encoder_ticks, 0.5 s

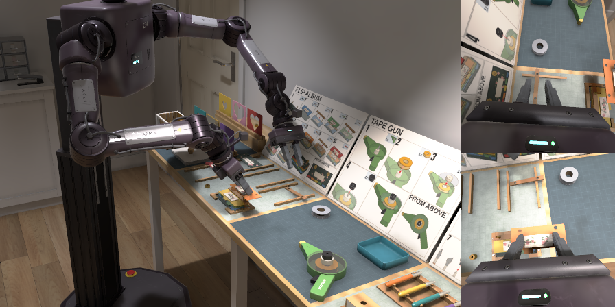R joints 25 39 -45 102 -51 -38 -118, 500 -80 88, 39 37 -85, 69 -73 0, 59. L joints 82 35 -113 81 -26 -2 -90, 624 91 110, 41 -41 -81, -71 -70 0, 28. Torso joints 820. Camera 899 -1435 771, -29 88 -38, 95 31 0
2333,2490,1533,3210,1469,1617,710,59,2986,2448,760,2970,1750,2021,1022,28,820

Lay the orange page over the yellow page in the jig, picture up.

2268,2496,1469,3302,1558,1542,700,56,2986,2447,760,2968,1750,2021,1022,28,820
